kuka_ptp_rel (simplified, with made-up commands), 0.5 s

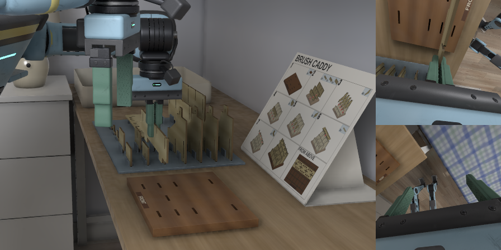R joints 145 54 -89 108 -70 105 -124, 462 -275 1041, -1 0 -100, 1 -100 0, 110. L joints 115 47 -78 121 90 -99 6, 434 193 886, -1 0 -100, -93 -37 1, 3. Torso joints 340. Base. Camera 637 -994 1200, -10 96 -24, 99 11 2

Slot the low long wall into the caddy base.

R: PTP_REL {A1 0.33, A2 -0.17, A3 0.16, A4 -0.17, A5 0.21, A6 0.28, A7 0.09}
L: PTP_REL {A1 1.12, A2 -18.62, A3 -3.10, A4 -10.24, A5 -2.17, A6 1.06, A7 8.33}
L: GRIP(0.3)
SET_torso({t1 -2.4})
